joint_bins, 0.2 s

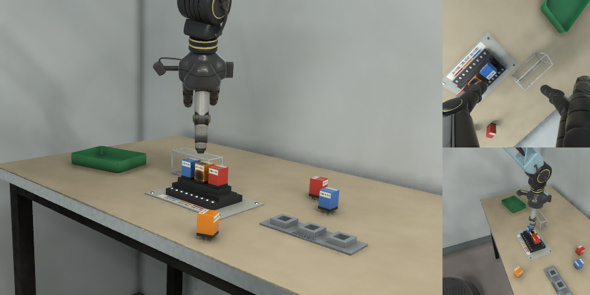R joints 19 34 27 107 -7 31 -40, 749 67 141, 19 19 -96, 65 71 27, 110, tips 0 -72 176, 30 120 161, 0 61 178, -30 124 157. Torso joints 480. Camera -40 -765 347, 70 68 -21, 70 -71 4

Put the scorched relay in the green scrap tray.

141 132 128 127 155 141 148 155 128 132 128 128 128 128 128 122 128 128 128 128 128
